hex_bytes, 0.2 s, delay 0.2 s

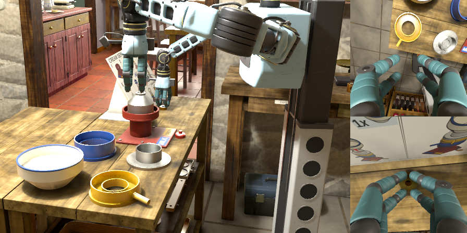R -41 607 1921, 0 100 0, 30 0 95, 3, tips 19 -10 130, 19 9 130, -19 11 130, -19 -11 130. L -98 302 1125, 0 100 0, 0 0 100, 29, tips 19 22 131, 19 -22 131, -19 -22 131, -19 23 131. Base. Camera 631, 1 33 94, 100 -2 0

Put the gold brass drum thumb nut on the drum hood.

8007FF826800800800C657FF77E80C80089A81880088E818800773819800800800800800800BD1800800800800800800800800800800800800800800800
